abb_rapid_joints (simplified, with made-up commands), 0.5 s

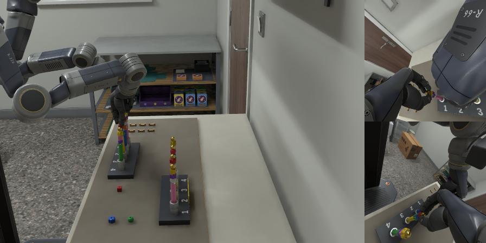R joints 22 37 -58 74 67 -90 -82, 413 -26 938, 0 0 -100, -45 89 0, 8, tips 15 35 124, 24 58 126, 7 57 126, -10 41 66, -22 39 59. L joints 67 -22 -87 103 -47 -73 44, 412 84 938, 0 0 -100, -89 -45 0, 8, tips 15 -34 124, 24 -57 126, 6 -58 125, -10 -40 66, -21 -39 60. Torso joints 729. Base. Camera 631 -1271 1462, -1 92 -39, 100 0 -3
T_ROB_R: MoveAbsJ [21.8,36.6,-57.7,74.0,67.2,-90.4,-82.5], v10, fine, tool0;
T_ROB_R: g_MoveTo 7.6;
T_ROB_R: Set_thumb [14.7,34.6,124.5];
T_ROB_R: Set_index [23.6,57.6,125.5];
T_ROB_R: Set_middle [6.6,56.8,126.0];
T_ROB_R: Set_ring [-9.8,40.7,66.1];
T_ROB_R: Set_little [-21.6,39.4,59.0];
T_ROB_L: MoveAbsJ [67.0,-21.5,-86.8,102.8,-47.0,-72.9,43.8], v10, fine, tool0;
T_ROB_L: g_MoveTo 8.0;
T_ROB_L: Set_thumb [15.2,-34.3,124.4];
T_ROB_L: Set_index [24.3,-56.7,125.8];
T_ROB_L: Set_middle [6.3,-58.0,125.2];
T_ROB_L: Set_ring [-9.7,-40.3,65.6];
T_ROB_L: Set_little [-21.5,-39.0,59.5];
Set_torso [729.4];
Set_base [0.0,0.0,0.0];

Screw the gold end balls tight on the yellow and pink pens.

T_ROB_R: MoveAbsJ [31.7,21.6,-56.9,89.9,49.2,-80.8,-56.4], v150, fine, tool0;
T_ROB_R: g_MoveTo 0.0;
T_ROB_R: Set_thumb [16.8,49.4,119.5];
T_ROB_R: Set_index [22.7,51.7,123.2];
T_ROB_R: Set_middle [5.6,48.8,122.0];
T_ROB_R: Set_ring [-9.8,40.7,63.6];
T_ROB_R: Set_little [-20.6,39.4,56.0];
T_ROB_L: MoveAbsJ [47.9,-13.1,-62.5,109.2,-15.8,-65.8,5.9], v200, fine, tool0;
T_ROB_L: g_MoveTo 0.0;
T_ROB_L: Set_thumb [16.5,-48.3,120.1];
T_ROB_L: Set_index [22.3,-49.2,123.1];
T_ROB_L: Set_middle [6.3,-53.2,123.5];
T_ROB_L: Set_ring [-9.7,-40.3,63.2];
T_ROB_L: Set_little [-21.0,-39.0,57.0];
Set_torso [728.6];
Set_base [-0.2,0.2,0.0];
